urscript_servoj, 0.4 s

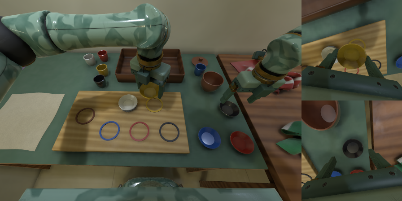R joints 105 72 -93 122 -124 107 -164, 436 -325 80, 0 1 -100, 1 -100 -1, 94. L joints 107 14 -90 101 128 -110 92, 461 2 108, 1 0 -100, -50 -86 -1, 76. Torso joints 218. Base. Head 0 56. Camera 191 -1 439, 56 0 -83, 0 -100 0
servoj([1.8252, 1.2528, -1.6150, 2.1326, -2.1728, 1.8675, -2.8618]) # right
rq_move(37) # right
servoj([1.8606, 0.2410, -1.5650, 1.7572, 2.2396, -1.9267, 1.6124]) # left
rq_move(79) # left
set_torso([0.218])
set_base([0.000, 0.000, 0.0000])
set_head([-0.0004, 0.9784])

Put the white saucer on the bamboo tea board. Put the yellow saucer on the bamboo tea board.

servoj([1.7851, 1.2697, -1.6265, 2.1284, -2.1839, 1.8163, -2.8494]) # right
servoj([1.8119, 0.1912, -1.5879, 1.7489, 2.1679, -1.8864, 1.6328]) # left
rq_move(88) # left
set_base([0.000, 0.000, -0.0001])
